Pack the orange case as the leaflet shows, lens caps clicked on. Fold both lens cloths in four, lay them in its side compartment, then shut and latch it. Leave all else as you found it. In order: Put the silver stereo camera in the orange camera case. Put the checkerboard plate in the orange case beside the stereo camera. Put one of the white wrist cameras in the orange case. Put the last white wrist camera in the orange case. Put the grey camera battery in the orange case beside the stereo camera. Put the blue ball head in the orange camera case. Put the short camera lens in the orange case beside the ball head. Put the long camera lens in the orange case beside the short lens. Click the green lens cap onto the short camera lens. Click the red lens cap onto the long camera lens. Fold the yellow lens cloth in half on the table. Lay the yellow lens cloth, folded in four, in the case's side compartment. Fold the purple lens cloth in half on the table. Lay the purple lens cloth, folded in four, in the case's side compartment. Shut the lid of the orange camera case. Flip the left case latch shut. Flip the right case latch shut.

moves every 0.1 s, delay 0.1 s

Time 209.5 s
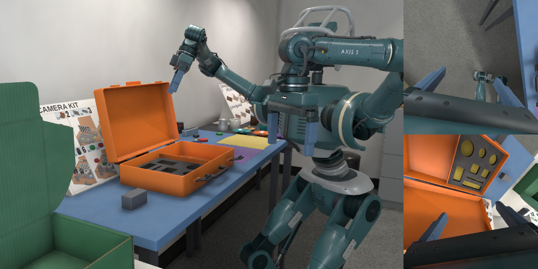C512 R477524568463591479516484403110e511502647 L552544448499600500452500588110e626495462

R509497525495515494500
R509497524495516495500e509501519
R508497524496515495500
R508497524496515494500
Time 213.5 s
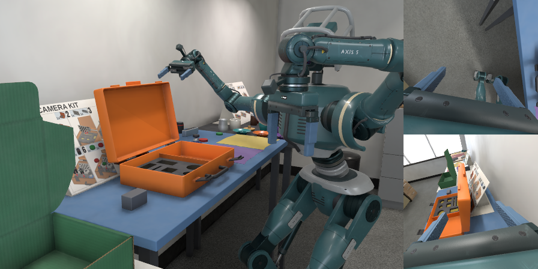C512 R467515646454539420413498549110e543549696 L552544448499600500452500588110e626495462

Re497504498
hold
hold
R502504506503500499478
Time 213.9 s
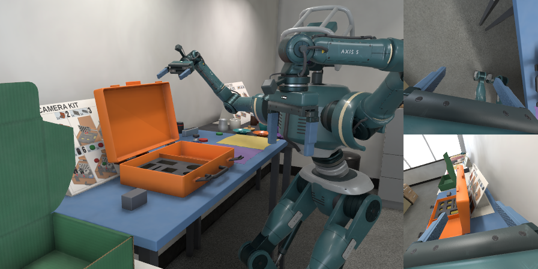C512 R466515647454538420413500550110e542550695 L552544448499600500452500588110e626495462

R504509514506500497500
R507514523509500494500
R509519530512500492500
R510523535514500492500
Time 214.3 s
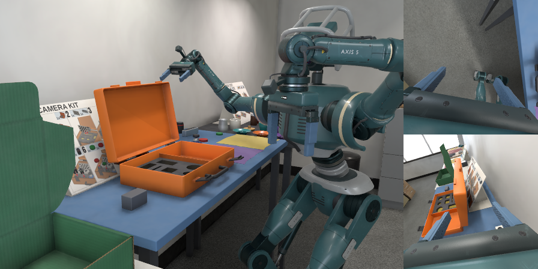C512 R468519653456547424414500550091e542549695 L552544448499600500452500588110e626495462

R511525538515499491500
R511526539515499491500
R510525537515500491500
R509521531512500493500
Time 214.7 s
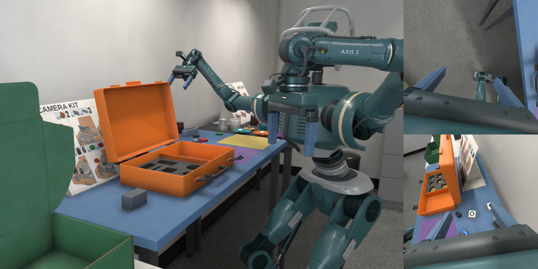C512 R472530669463567436413500550088e542548695 L552544448499600500452500588110e626495462

R507517524509500495500
R506516522508500495500e508492505
R506516523509500495472e513488507
R507519528511500494500e514487507
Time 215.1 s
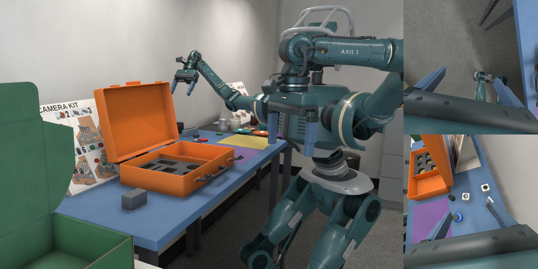C512 R475538681470579447413500550088e544547696 L552544448499600500452500588110e626495462

R508522531511501493500e512490505
R509526535512501492500e511491504 Le499499500
R511529540513501492500e511492504
R511531542513502492500e513489504 Le500499501
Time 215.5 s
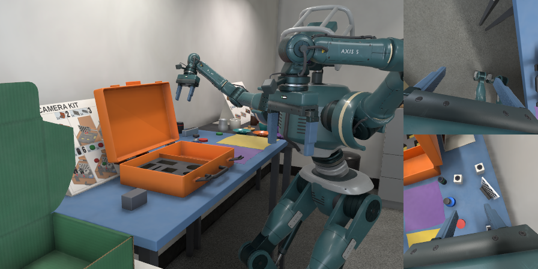C512 R478547695478590462414500551060e549542699 L552544448499600500452500588110e626495462

R511532542513502492500e515485503
R511532542514501491500e512482501
R511532542514501491500e506481500
R510529539513502493500e503487500
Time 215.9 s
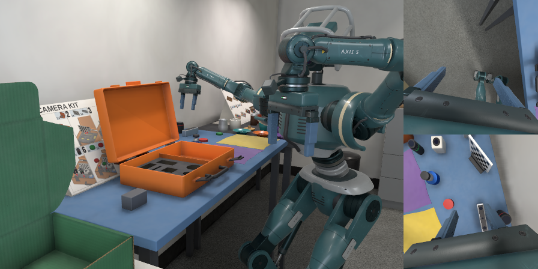C512 R483561714489598481415501552060e554535700 L553544448499600500452500588110e626495462

R509525534511502494500
R506519525508501495500
R503513516506500497500
R502507508
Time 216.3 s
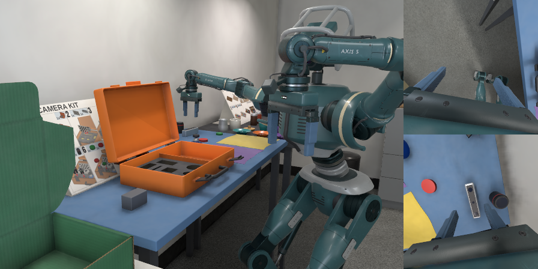C512 R486573728498600497416500554060e554532700 L552544448499600500452500588110e626494462

R501502503
hold
hold
R500500499500500499500
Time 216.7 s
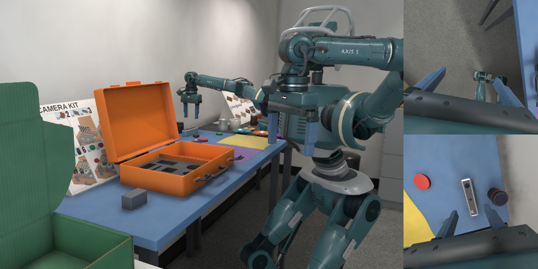C512 R487575731499600500416499554060e554532700 L552544448499600500452500588110e626494462

hold
R500504500
R500515500
R499524499
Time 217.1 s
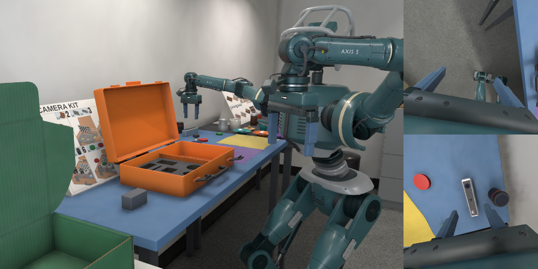C512 R487576731500600500416500554060e554532699 L552544448499600500452500588110e626494462

R499526499
R499523499
R500513499
hold
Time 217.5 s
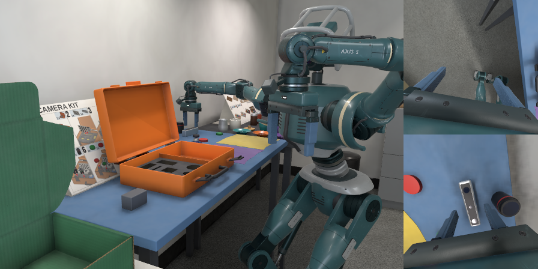C512 R486587730500600500416500554060e555533700 L552544448499600500452500588110e626494462

hold
hold
R499506500
R499512500
R499514500
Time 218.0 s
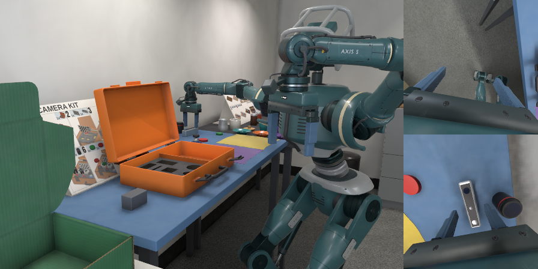C512 R486588730500600500416500554060e555533700 L552544448499600500452500588110e626494462

R499512500501500500500
R500507500
hold
hold
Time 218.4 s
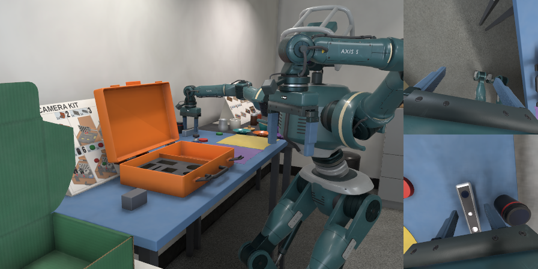C512 R486593730500600501416500554060e555534700 L552544448499600500452500588110e626494462

R500500500500500500492
hold
hold
R500500500500500500492
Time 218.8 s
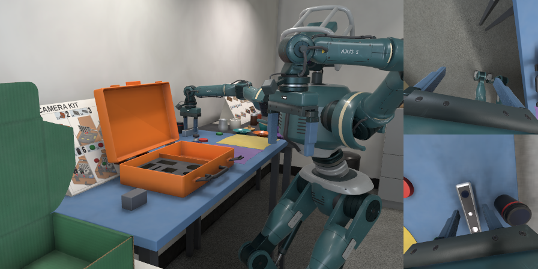C512 R486593730500600501416500554052e555534700 L552544448499600500452500588110e626494462

hold
R500500500500500500492
hold
R500500500500500500492
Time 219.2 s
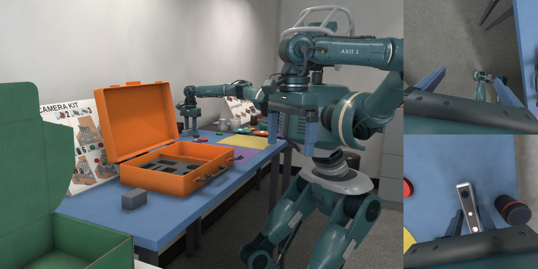C512 R486593730500600501416500554036e555534700 L552544448499600500452500588110e626494462

hold
R500500500500500500492
hold
hold
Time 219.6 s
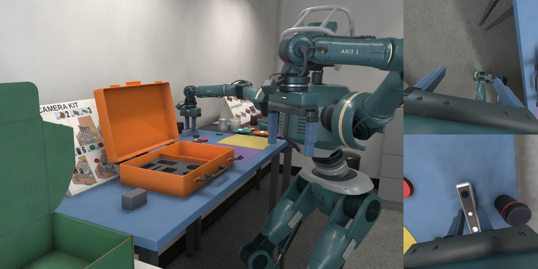C512 R486593730500600501416500554029e555534700 L552544448499600500452500588110e626494462

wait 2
R500491500
R500480499
R501468497
R502460495499500500500e501498500
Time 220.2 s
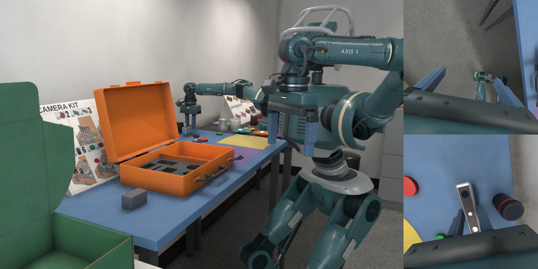C512 R486587730500600501416500554029e555533700 L552544448499600500452500588110e626494462

R503465494
R503475491
R505483484
R509487477500499500500
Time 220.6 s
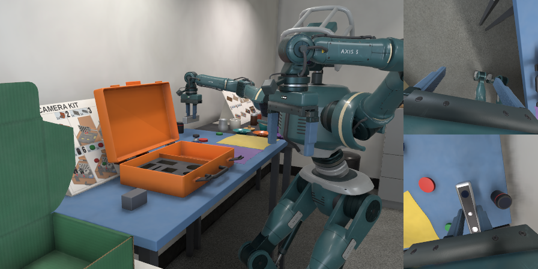C512 R487573726500600500416500554029e556531700 L552544448499600500452500588110e626495462

R512490471
R513491464499499500500e520499503
R514491459499499500500e522493501
R515492454499499500500e520488500
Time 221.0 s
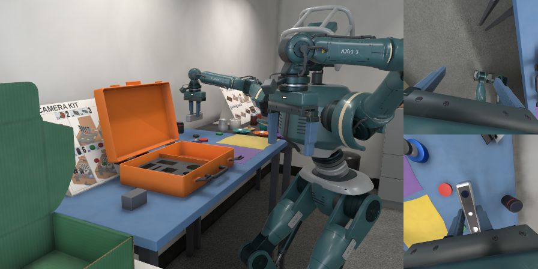C512 R493569712500600500415500553029e565530701 L552544448499600500452500588110e626494462

R515492450e517490499
R514493448499499500500e513497500
R514495447
R512495447499499500500e504491498
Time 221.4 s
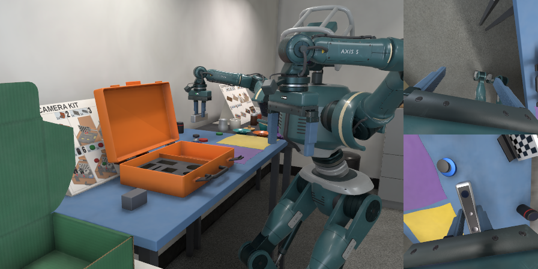C512 R500566690500600501414500552029e573526701 L552544448499600500452500588110e626494462

R509495447499499500500e499487497
R507496448
R503498452499499500500
R499499455
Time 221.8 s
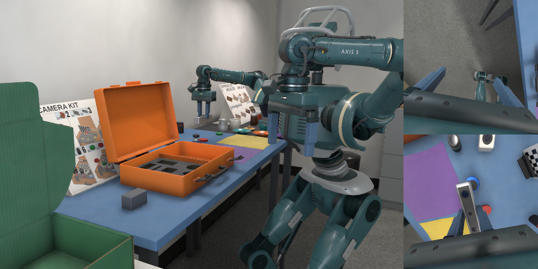C512 R505565668500600501414500551029e572522700 L552544448499600500452500588110e626495462

R495499457
R493499458
R492499458
R491500457
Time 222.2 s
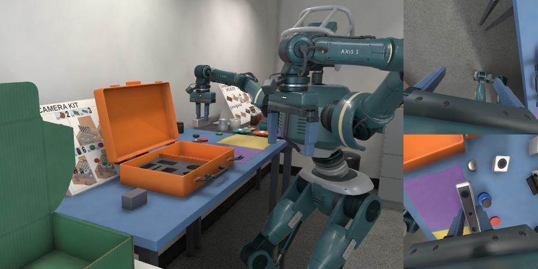C512 R503564649500600500414500550029e559525699 L552544448499600500452500588110e626495462

R490500456
R489500457
R490500464499500499500e450536475
R492500472e466518478 Le500498500
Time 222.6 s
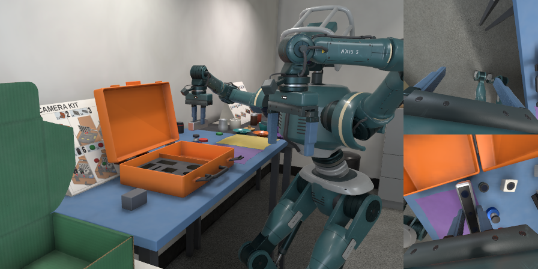C512 R499565630500600500414500550029e535538692 L552544448499600500452500588110e626495462

R493499475e475505481 Le500499501
R491499471e473501478 Le500504499
R487500463e469499472
R484499459e468495468
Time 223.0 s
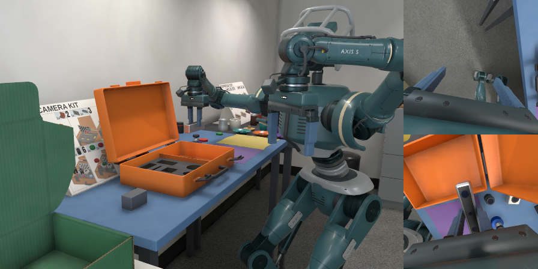C512 R495565618501600499414501550029e521543682 L552544448499600500452500588110e626495462

R482499458500500501500e472489467 Le500500500
R481500460e477485468 Le499500500
R480499461500499501500e481482470
R479499462e483480468
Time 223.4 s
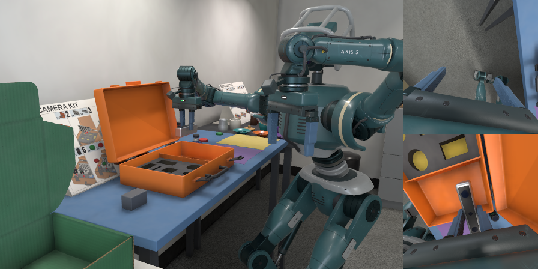C512 R487565599500600500414500550029e509539667 L552544448499600500452500588110e626495462

R478500462e485481467
R476501463e487485467
R476502463499498500500e487492463
R476503462e488496460
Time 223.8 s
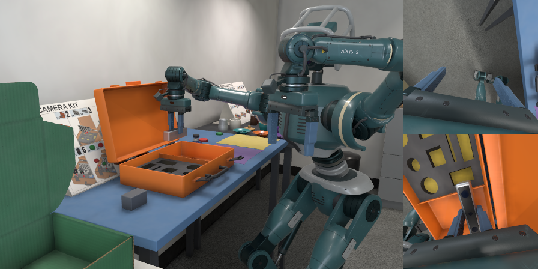C512 R477565582500600500413500549029e502531652 L552544448499600500452500588110e626495462

R476505462500499501500e490497458
R476505463500499501500
R476505464499498500500
R476507466499498500500
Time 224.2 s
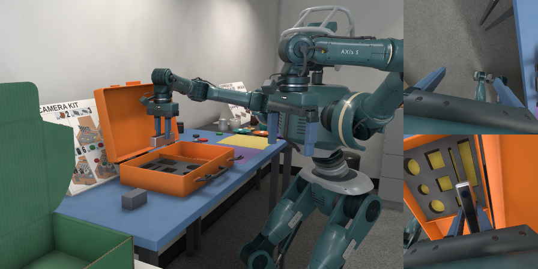C512 R467566565500600501412500548029e498529633 L552544448499600500452500588110e626495462

R476508467
R478510470
R480513477
R483513485
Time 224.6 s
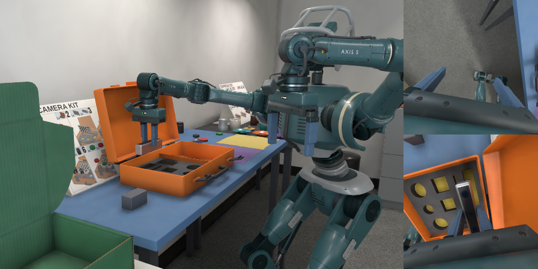C512 R457570551500600500412500547029e498529614 L552544448499600500452500588110e626495462

R488511490499499500500
R493507494
R497503498
hold
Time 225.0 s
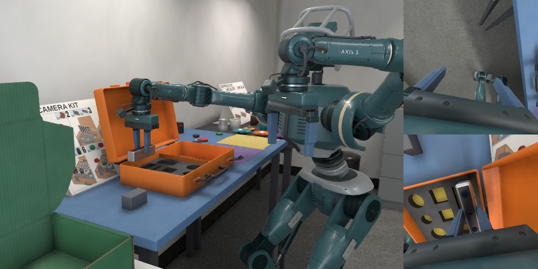C512 R452574547500600499411500546029e500531604 L552544448499600500452500588110e626495462

hold
R501505501
R501511502
R501514503501500500500
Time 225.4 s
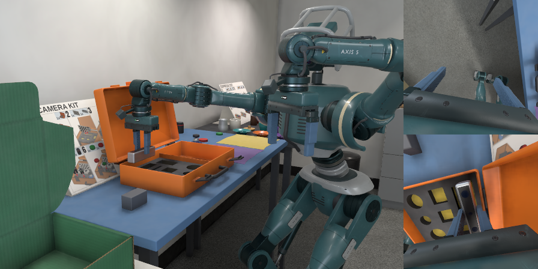C512 R452576547500600499411500546029e500531605 L552544448499600500452500588110e626495462

R501513502
R501512502
R501511502
R501507501
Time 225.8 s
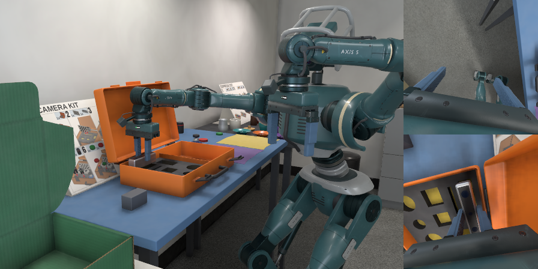C512 R453582549500600500411500546029e499534607 L552544448499600500452500588110e626495462

hold
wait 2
R500500501
R500502500
R500504500
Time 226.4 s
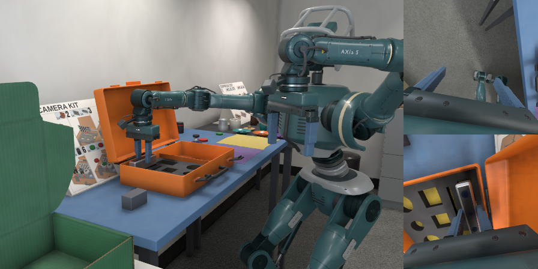C512 R453583549500600500411500546029e499535608 L552544448499600500452500588110e626495462

R500505500
R500505500
R500505500
R500505500
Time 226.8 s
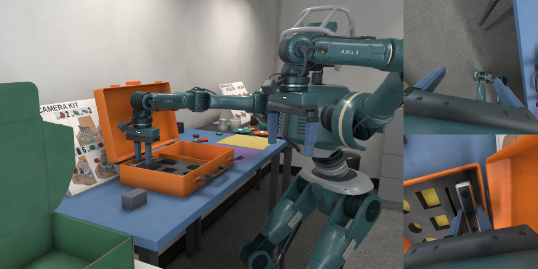C512 R453585549500600500411500546029e499537608 L552544448499600500452500588110e626495462

R500504500
R500504500
R500505500
R500505500
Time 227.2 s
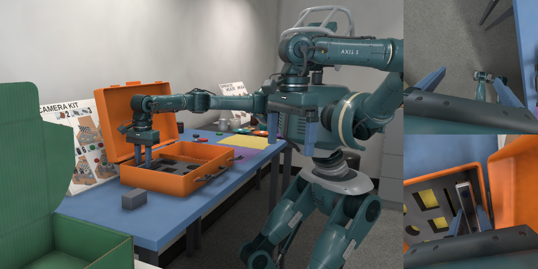C512 R453588549500600500411500546029e499538608 L552544448499600500452500588110e626495462

R501506500
R500499500
hold
hold
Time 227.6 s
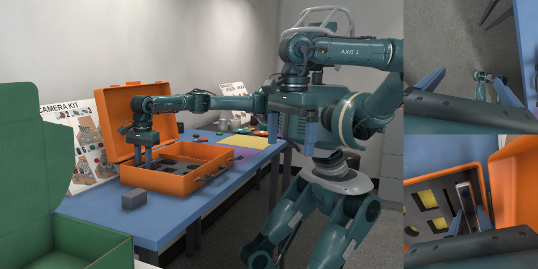C512 R453588549500600500411500546029e499538608 L552544448499600500452500588110e626495462

hold
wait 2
R501500500500500500510
R502500499500500500505
hold
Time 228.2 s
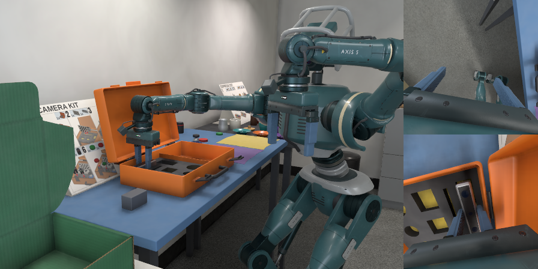C512 R453588549500600500411500546034e498538608 L552544448499600500452500588110e626495462

hold
hold
R500499500
R500491500
R500483500
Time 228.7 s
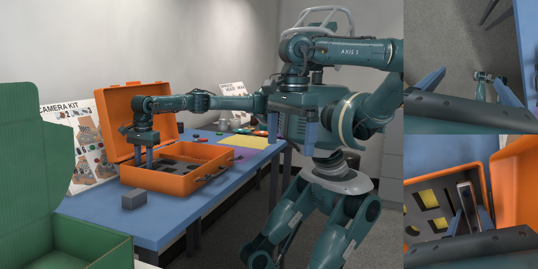C512 R453588549500600500411500546034e498538608 L552544448499600500452500588110e626495462

R500479500
R500479500
R500479500
R501481500
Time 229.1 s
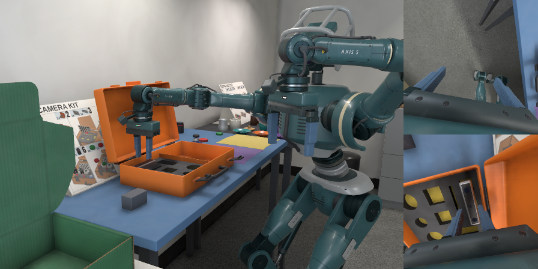C512 R453578548500600500411500546034e499534607 L552544448499600500452500588110e626495462

R500489500
R500497500
hold
R500500500
R501500501
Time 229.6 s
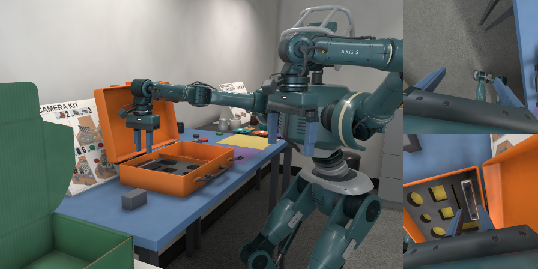C512 R453574548500600500411500546034e499531606 L552544448499600500452500588110e626495462

R505498505
R511496511500501500500
R519492519
R525490526500501500500
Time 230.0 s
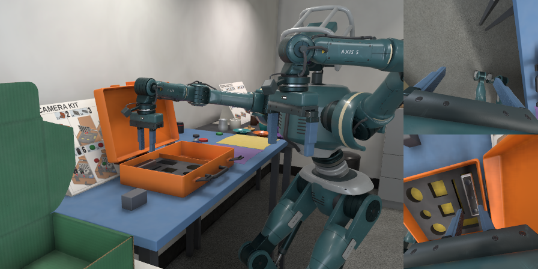C512 R457573552500600500411500547034e498531611 L552544448499600500452500588110e626495462

R528489531500502500500
R529489533500502499500
R529489534
R528490535500501499500
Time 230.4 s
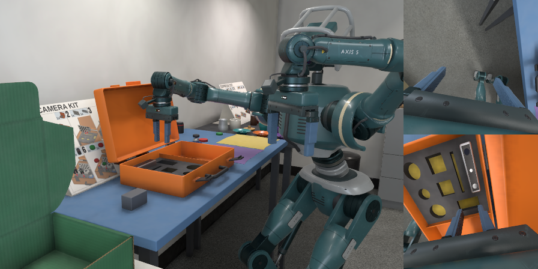C512 R469568566499600500413499548034e498530631 L552544448499600500452500588110e626495462

R526492535500502499500
R525493536
R524494538
R524495540
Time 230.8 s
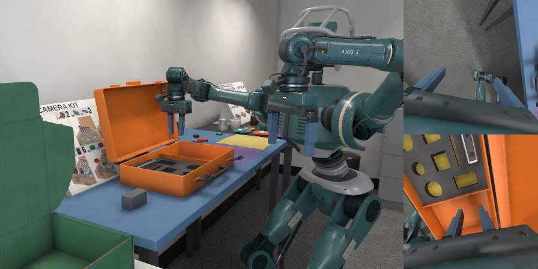C512 R481565582499600500413499550034e501531649 L552544448499600500452500588110e626495462

R524496543500498499500
R523495545
R523496547500498499500
R522496548500498499500
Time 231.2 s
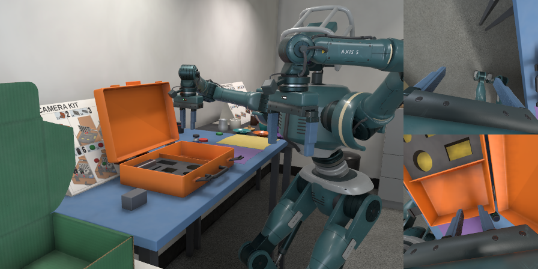C512 R491563602499600500412499548034e509533667 L552544448499600500452500588110e626495462

R521496549500498499500
R519497549500498499500
R517497548500498499500
R515497545500498500500
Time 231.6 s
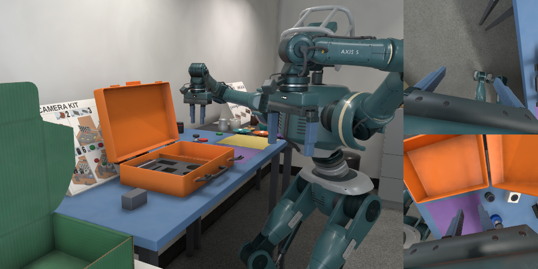C512 R499562623500600500411500546034e524537685 L552544448499600500452500588110e626495462

R511498538500498500500
R508499531e529502516 Le500500500
R506499529501498499500e528498513
R504499530
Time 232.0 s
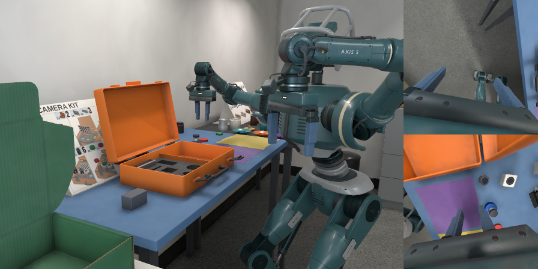C512 R504561639500600500410500543034e540539695 L552544448499600500452500588110e626495462

R499500530500497500500
R493501529500495500500e520497506
R485501530500493500500e516489504
R477502533501492500500e510487502
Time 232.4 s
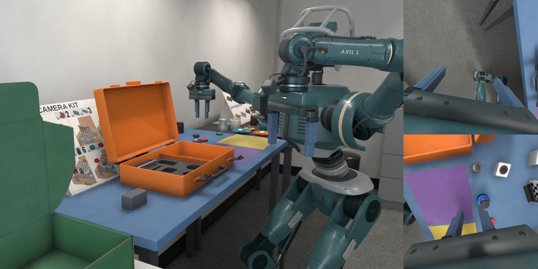C512 R502561652500600500407500538034e551538699 L552544448499600500452500588110e626495462

R471503537501492500500e505484500
R465503537500493501500e498486498
R462503536500493501500e488488495
R461505533501492500500e481493493
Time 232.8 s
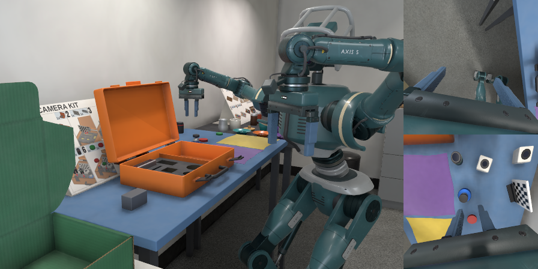C512 R488562668500600500404500527034e553532699 L552544448499600500452500588110e626495462

R460506529501492500500e474503491
R460506524500494501500
R460508520500495501500
R459511516500496501500
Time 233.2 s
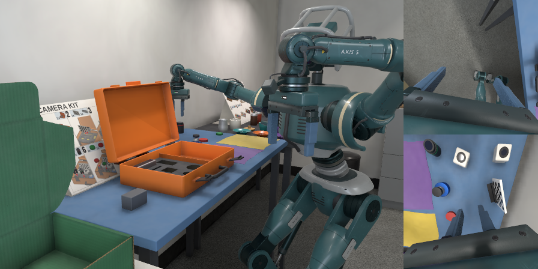C512 R470564680500600500401500516034e542533695 L552544448499600500452500588110e626495462

R461513512500497500500e458528475
R465512508501497500500e463517474
R471509504501497500500e470507476
R479505502
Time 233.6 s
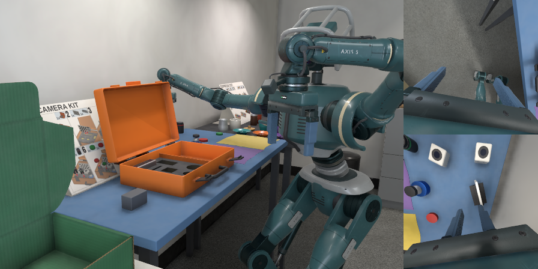C512 R454569686500600499401500512034e524544685 L552544448499600500452500588110e626495462

R486503500501499501500
R493501499
hold
hold
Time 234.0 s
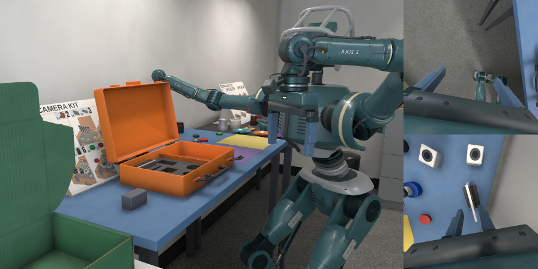C512 R450570686500600500401500510034e518545679 L552544448499600500452500588110e626495462

R499509501501499500500
R498518502
R497522502500499500500
R498521502
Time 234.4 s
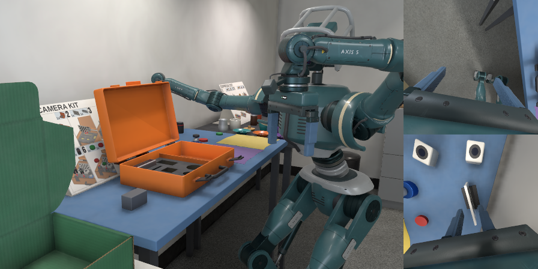C512 R449576687500600501400500509034e519546680 L552544448499600500452500588110e626495462

R499521501
R500520500
R500512500
hold
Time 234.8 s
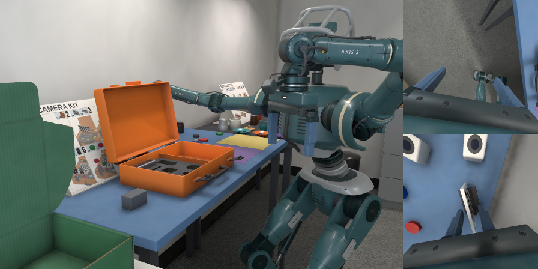C512 R449584687500600501400500509034e521548681 L552544448499600500452500588110e626495462

R500500500
R500500500500500500494
hold
hold
R500500500500500500494
